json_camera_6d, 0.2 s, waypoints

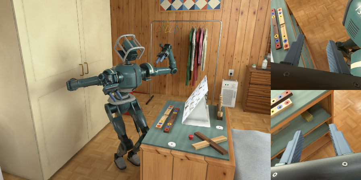R -123 65 1465, 56 73 -38, -73 22 -65, 47. L 215 -262 1912, -47 73 -49, -61 13 78, 42. Base. Camera 1544, -1 -95 -31
{"right": {"position": [-0.123, 0.065, 1.465], "rotation": [0.395, -0.642, -0.657, -0.726, 0.220, -0.652], "gripper": 0.047}, "left": {"position": [0.215, -0.262, 1.912], "rotation": [-0.636, -0.666, -0.389, -0.614, 0.132, 0.778], "gripper": 0.042}, "base": [0.000, 0.000, 0.000]}

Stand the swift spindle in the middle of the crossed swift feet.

{"right": {"position": [-0.122, 0.063, 1.466], "rotation": [0.396, -0.642, -0.657, -0.726, 0.219, -0.652], "gripper": 0.047}, "left": {"position": [0.215, -0.263, 1.912], "rotation": [-0.636, -0.666, -0.388, -0.613, 0.131, 0.779], "gripper": 0.042}, "base": [-0.019, 0.067, -0.138]}
